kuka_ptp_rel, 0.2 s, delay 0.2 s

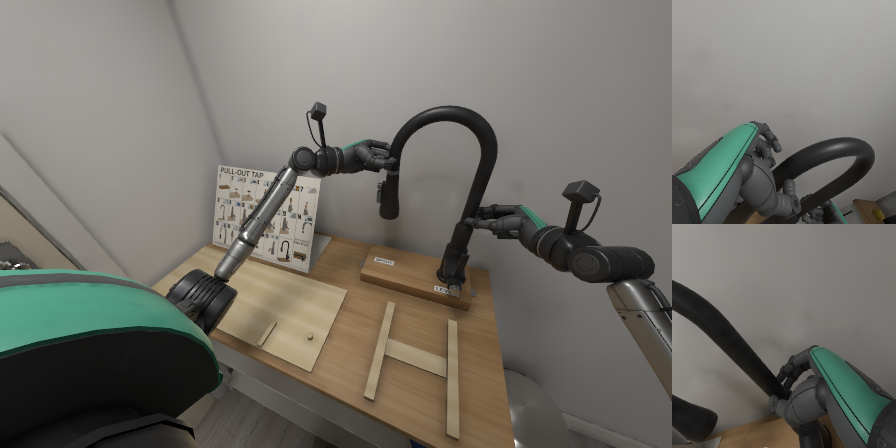R joints 42 18 -31 93 42 -44 68, 630 18 1033, 19 90 -40, 98 -20 1, 19, tips 20 29 124, 23 64 125, 5 62 124, -10 41 62, -21 40 56. L joints 36 37 -4 98 80 -49 53, 614 203 1153, 25 -95 -17, -97 -25 -1, 26, tips 17 -18 107, 16 -74 107, 6 -43 74, -10 -40 66, -21 -39 59. Torso joints 269. Base. Head 32 31. Camera 115 47 1339, 67 46 -59, 53 -84 -5

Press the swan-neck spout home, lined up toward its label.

R: PTP_REL {A1 -0.17, A2 -0.26, A3 0.09, A4 0.45, A5 -1.62, A6 -0.71, A7 1.28}
R: GRIP(3.9)
R: SET_index({index_x -0.4, index_y -1.5, index_z -1.3})
L: PTP_REL {A1 0.45, A2 -0.11, A3 -0.10, A4 -0.66, A5 0.20, A6 -0.13, A7 -0.40}
L: GRIP(11.0)
L: SET_thumb({thumb_x 1.7, thumb_y -0.3, thumb_z -0.1})
